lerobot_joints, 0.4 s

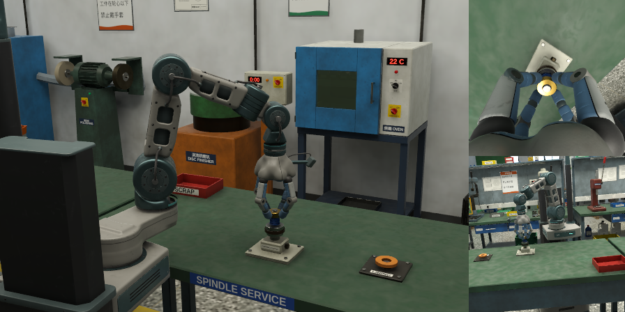R joints 11 49 4 117 0 58 143, 381 -307 128, 0 0 -100, -92 39 0, 33, tips 0 -26 158, 26 0 158, 0 27 158, -27 0 159. Torso joints 558. Base. Camera -1013 -762 678, 89 37 -26, 37 -93 -2
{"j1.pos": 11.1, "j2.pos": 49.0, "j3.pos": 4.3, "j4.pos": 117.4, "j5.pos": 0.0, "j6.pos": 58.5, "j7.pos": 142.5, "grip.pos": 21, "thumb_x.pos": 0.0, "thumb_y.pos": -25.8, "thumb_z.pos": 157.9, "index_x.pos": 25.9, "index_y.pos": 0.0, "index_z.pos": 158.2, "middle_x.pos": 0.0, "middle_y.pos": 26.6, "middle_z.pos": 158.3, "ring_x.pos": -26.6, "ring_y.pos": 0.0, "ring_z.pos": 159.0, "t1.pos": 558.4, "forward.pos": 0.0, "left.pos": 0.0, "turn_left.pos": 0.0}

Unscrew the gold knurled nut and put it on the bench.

{"j1.pos": 13.2, "j2.pos": 46.1, "j3.pos": 3.3, "j4.pos": 118.5, "j5.pos": 0.1, "j6.pos": 58.4, "j7.pos": 122.6, "grip.pos": 10, "thumb_x.pos": 0.0, "thumb_y.pos": -3.2, "thumb_z.pos": 143.9, "index_x.pos": -9.6, "index_y.pos": 0.0, "index_z.pos": 134.6, "middle_x.pos": 0.0, "middle_y.pos": -9.1, "middle_z.pos": 134.4, "ring_x.pos": 10.9, "ring_y.pos": 0.0, "ring_z.pos": 133.6, "t1.pos": 558.5, "forward.pos": 0.0, "left.pos": 0.0, "turn_left.pos": 0.0}
